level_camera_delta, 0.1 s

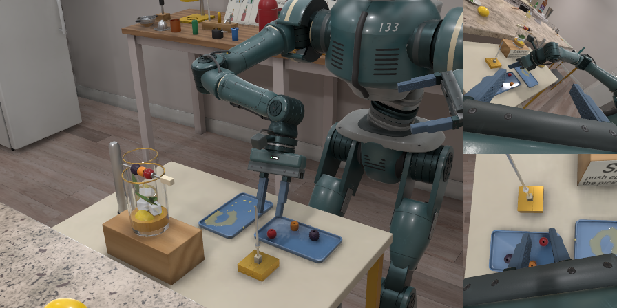R 46 614 989, -21 86 -46, -91 -1 41, 31. L 331 416 1026, -98 20 9, 1 -37 93, 110. Base. Camera 695, -2 44 90, 100 6 0

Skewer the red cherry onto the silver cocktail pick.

R499500500500500500500
